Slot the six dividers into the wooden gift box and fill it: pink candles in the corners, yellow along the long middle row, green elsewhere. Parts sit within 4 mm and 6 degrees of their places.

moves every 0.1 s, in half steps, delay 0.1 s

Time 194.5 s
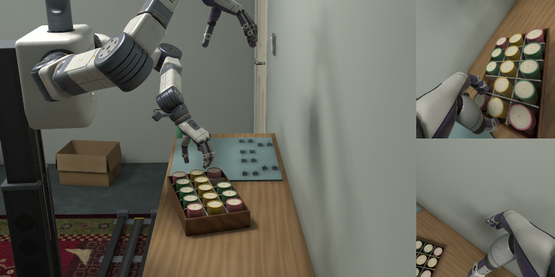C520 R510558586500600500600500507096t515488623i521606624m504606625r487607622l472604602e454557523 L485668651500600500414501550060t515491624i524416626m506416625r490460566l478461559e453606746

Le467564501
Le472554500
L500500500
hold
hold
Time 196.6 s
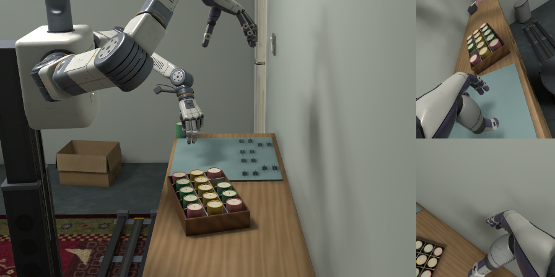C520 R510558586500600500600500507096t515488623i521606624m504606625r487607622l472604602e454557524 L474668717501600500472500596060t515491624i524416626m506416625r490460566l478461559e404588779

L478500622500544502500
L480502622500544500500e491490503
L480502624500544500500
L480500624502544500500
L480502624502544502500
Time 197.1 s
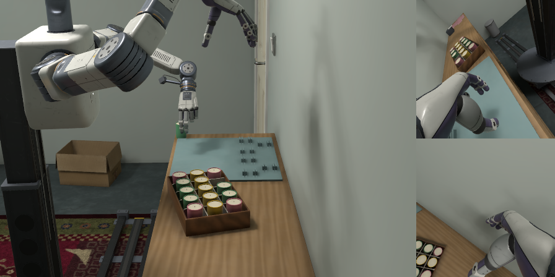C520 R510558586500600500600500507096t515488623i521606624m504606625r487607622l472604602e454557524 L469667746501600499507501600060t515491624i524416626m506416625r490460566l478461559e402587780

L480502622502544502500
L481504620502542502500
L481510617504542501500
L482516611504538501500
L486518587502532500500e538508490
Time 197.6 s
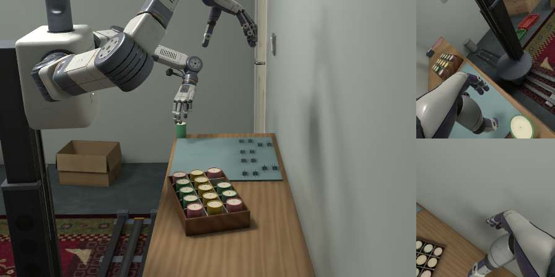C520 R510558586500600500600500507096t515488623i521606624m504606625r487607622l472604602e454557524 L465668774501600499539501592060t515491624i524416626m506416625r490460566l478461559e407589778

L490516561502522502500
L497512532504514503500
L498508512504506503500
hold
hold
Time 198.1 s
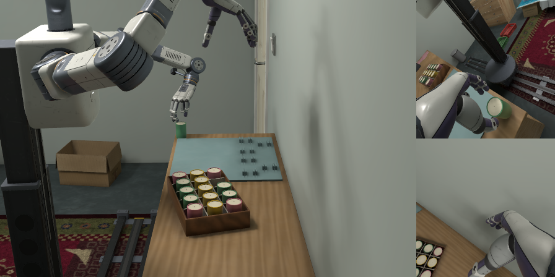C520 R510558586500600500600500507096t515488623i521606624m504606625r487607622l472604602e454557523 L463671785500600500551500586060t515491624i524416626m506416625r490460566l478461559e412590777

hold
L500516502t500495500i500504500m500505500
L502534502
L502546500t500495500i500504500m500505500
L502544498t500496500i500505500m500505500
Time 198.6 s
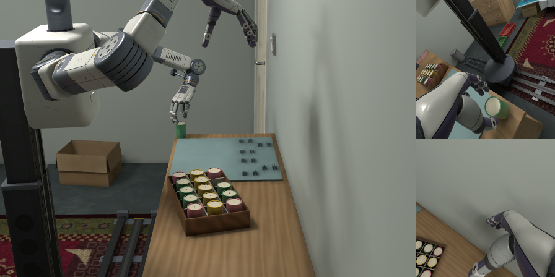C520 R510558586500600500600500507096t515488623i521606624m504606625r487607622l472604602e454557523 L463675785500600500551500586052t515487625i524420626m506420626r490460566l478461559e414592776

L500528500t500496500i500506500m500505500
L500512500t500496500i500506500m500505500
Lt500496500i500506500m500505500
L500500500t500496500i500507500m500505500
Lt500497499i499503499m500502499
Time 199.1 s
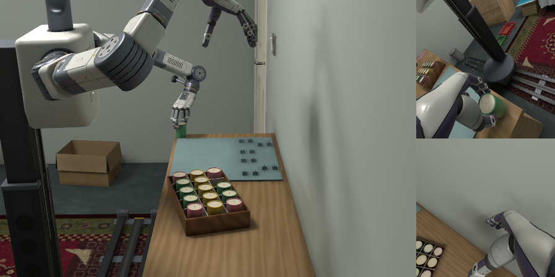C520 R510558586500600500600500507096t515488623i521606624m504606625r487607622l472604602e454557523 L463679785500600500551500586042t515483625i524426626m506426626r490460566l478461559e415594776

L500498500t500492499i499504499m500503499r500500498l500500499
L500484500t501486497i499505498m500504498r500500497l501500497
L500464500t501486498
L500430498t501485498i499508499m500507499r500500497
L501404492t501487498i499508499m500507498r500500497l501499498
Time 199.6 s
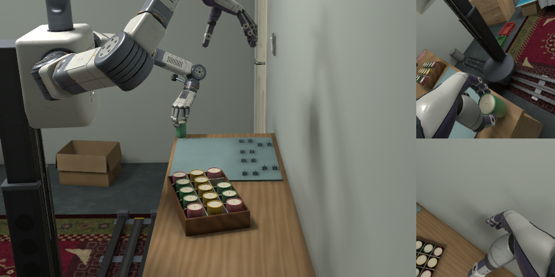C520 R510558586500600500600500507096t515488623i521606624m504606625r487607622l472604602e454557523 L463675785500600500551500586040t515482624i524427625m506427625r490460563l479461557e412592777

L506392473l501499498
L514402448r500500497l500500498
L524432415l500500498
L531464396500500500500
L533488382r500499497l500499498e514496498
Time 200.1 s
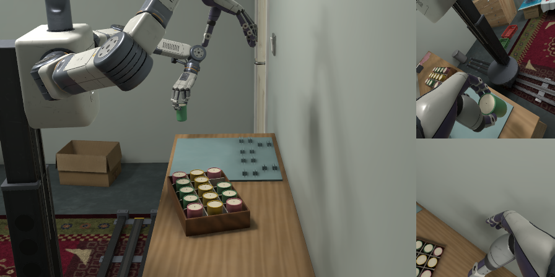C520 R510558586500600500600500507096t515488623i521606624m504606625r487607622l472604602e454557523 L466655774500600501551499586039t515482624i524427626m506428625r490460559l479460554e407586779

L536496378e527498494
L533498380
L534500378r500499499l500499499
L531500379
L534500378
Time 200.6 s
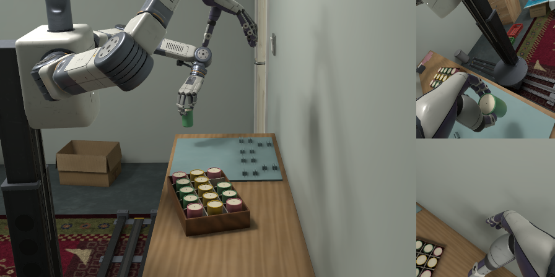C520 R510558586500600500600500507096t515488623i521606624m504606625r487607622l472604602e454557523 L474654746500600501551499586039t515482624i524427626m506428625r490459557l478459552e415587777

L533500380r499499499e558508479
L534500378e565506474
L534498378e563506472
L533498380e566512466
L533500380e569512460
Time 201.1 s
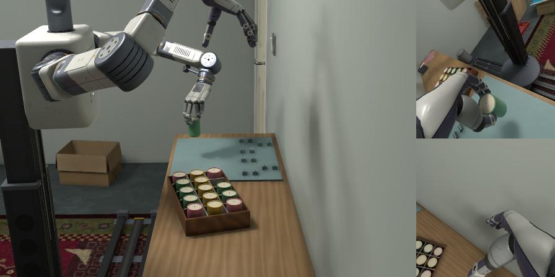C520 R510558586500600500600500507096t515488623i521606624m504606625r487607622l472604602e454557524 L482654717500600501551499586039t515482624i524427626m506428625r490458556l478458551e429589770

L533500380e572510455
L533500380
L533500382
L535498380
L534498378e572508429
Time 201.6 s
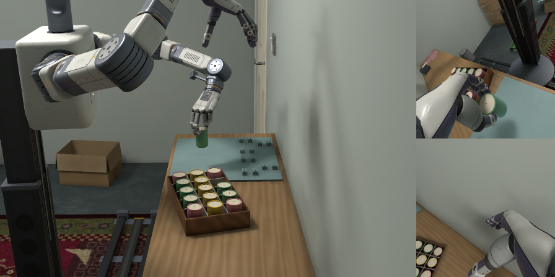C520 R510558586500600500600500507096t515488623i521606624m504606625r487607622l472604602e454557524 L490655689500600501551499586039t515482624i524427626m506428625r490458556l478458551e447592758

L534498378e569504424
L533500380e566502419
L533500380e560508414
L533502380e557508408
L531506383e549510407
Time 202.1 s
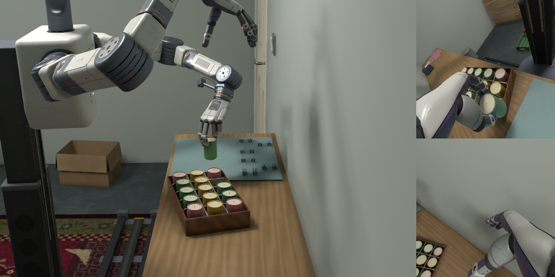C520 R510558586500600500600500507096t515488623i521606624m504606625r487607622l472604602e454557524 L498655661500600501551500586039t515482624i524427626m506428625r490458556l478458551e462594738

L529516395e541514409
L521522420e528516427
L514522448e516514450
L506514475
hold
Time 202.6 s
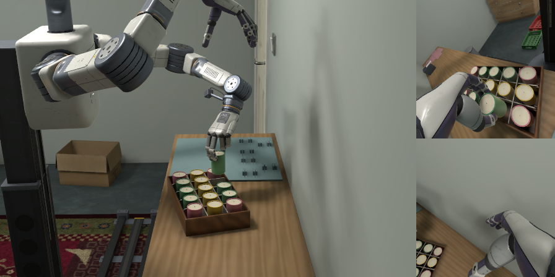C520 R510558586500600500600500507096t515488623i521606624m504606625r487607622l472604602e454557524 L503659641500600501551500586039t515482624i524427626m506428625r490458556l478458551e469597722

L500500500
L500500502500498500500
hold
hold
hold
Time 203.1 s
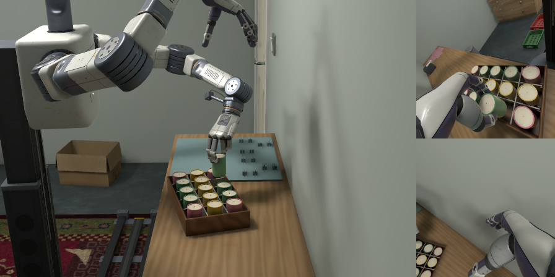C520 R510558586500600500600500507096t515488623i521606624m504606625r487607622l472604602e454557524 L503659641500600501550500586039t515482624i524427626m506428625r490458556l478458551e469597722

L500516500
L500536500
L498566500498500500500
L500584500498500498500e494542485
L498582500
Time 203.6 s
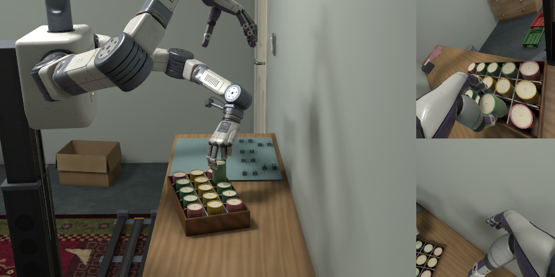C520 R510558586500600500600500507096t515488623i521606624m504606625r487607622l472604602e454557524 L503670641500600500550500586039t515482624i524427626m506428625r490458556l478458551e468603720

L500560500
L500532500
hold
hold
hold
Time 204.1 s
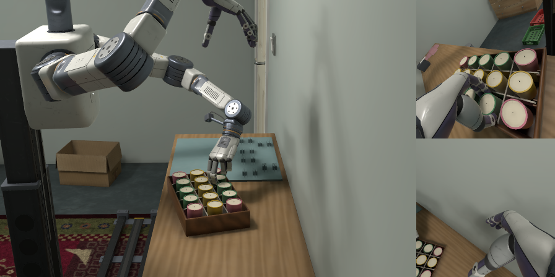C520 R510558586500600500600500507096t515488623i521606624m504606625r487607622l472604602e454557524 L503678641501600500550500586039t515482624i524427626m506428625r490458556l478458551e467607718

L500500500t501490499i499506499m500505499
Lt500497500i500502500m500502500
Lt500501500i500499500m500499500
L500498500t500503500i500497500m500497500
L500486500t500505500i500495500m500495500
L500470502500498500500t500510500i500488500m500488500r500500503l500501502
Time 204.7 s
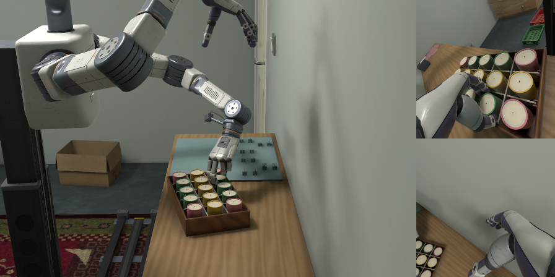C520 R510558586500600500600500507096t515488623i521606624m504606625r487607622l472604602e454557523 L503677641501600500550500586046t515485625i524424626m506425626r490458556l478458551e467607719

L501450516500492500500t500506500i500491500m500491500r500501504l501502505
L501438531500484500500r500502507l500501504e496462548
L503438547500476500500r500500504e488458565
L503446555500472500500t500499500r500500504l501501503e481462570
L504452563500468502500r500500502e472472574
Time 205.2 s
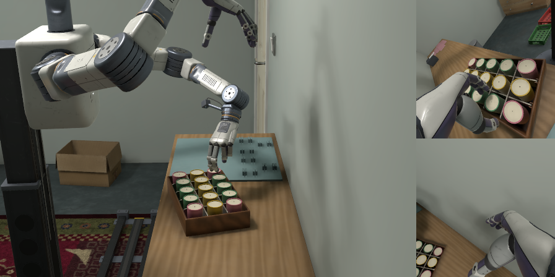C520 R510558586500600500600500507096t515488623i521606624m504606625r487607622l472604602e454557523 L504665648501600500538499592060t515491625i524416626m506416626r490459563l478460556e465599730

L504454561500468502500r500500502l501501503e471470570
L504454561500468500500r500500502e469468566
L505454559500468500500e466468563
L504454561500468500500r500501501l500500501e464472559
L503456557500470502500e463472555
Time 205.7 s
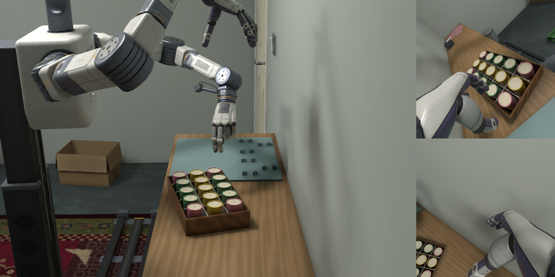C520 R510558586500600500600500507096t515488623i521606624m504606625r487607622l472604602e454557523 L505654663501600500513500599060t515490625i524416626m506416626r490459566l479461559e457592746

L503464547500476500500e469476544
L503474533500484500500e479484527
L501488518500492500500e487490516
hold
hold
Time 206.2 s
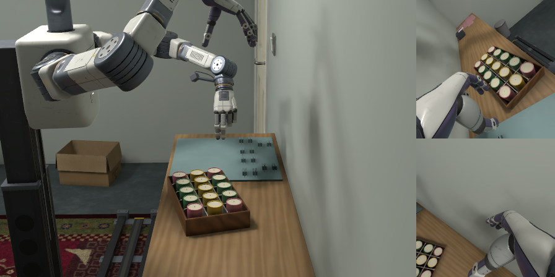C520 R510558586500600500600500507096t515488623i521606624m504606625r487607622l472604602e454557523 L505648670501600500500500600060t515490625i524416626m506416626r490460566l479461559e453588752

hold
hold
hold
hold
hold
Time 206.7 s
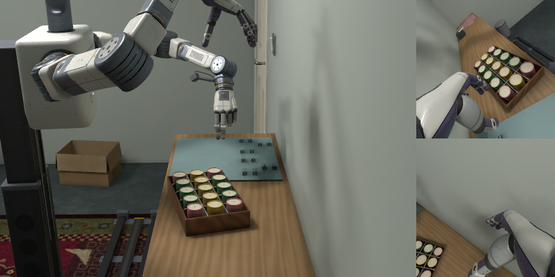C520 R510558586500600500600500507096t515488623i521606624m504606625r487607622l472604602e454557524 L505648670501600500500500600060t515490625i524416626m506416626r490460566l479461559e453588752

hold
hold
hold
hold
hold
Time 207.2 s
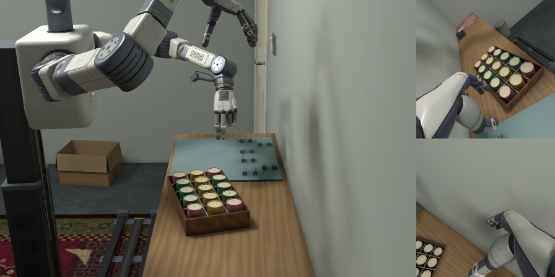C520 R510558586500600500600500507096t515488623i521606624m504606625r487607622l472604602e454557524 L505648670501600500500500600060t515490625i524416626m506416626r490460566l479461559e453588752

done
